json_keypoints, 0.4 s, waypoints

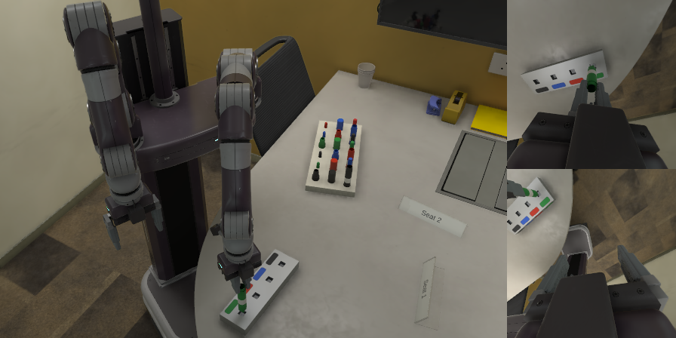R 342 -264 318, 0 0 -100, 0 -100 0, 94. L 491 -79 152, 0 1 -100, -8 -100 -1, 18. Base. Camera 1148 -443 1184, -64 40 -65, 54 84 -1
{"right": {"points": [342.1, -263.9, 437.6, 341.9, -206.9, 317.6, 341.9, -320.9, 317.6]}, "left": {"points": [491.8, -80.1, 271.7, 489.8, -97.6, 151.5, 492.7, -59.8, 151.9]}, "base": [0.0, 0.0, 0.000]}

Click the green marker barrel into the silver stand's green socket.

{"right": {"points": [341.9, -263.7, 437.6, 341.8, -206.9, 317.5, 341.8, -320.9, 317.7]}, "left": {"points": [491.9, -81.9, 263.9, 490.6, -90.5, 143.8, 492.1, -70.5, 144.0]}, "base": [0.0, 0.1, 0.000]}
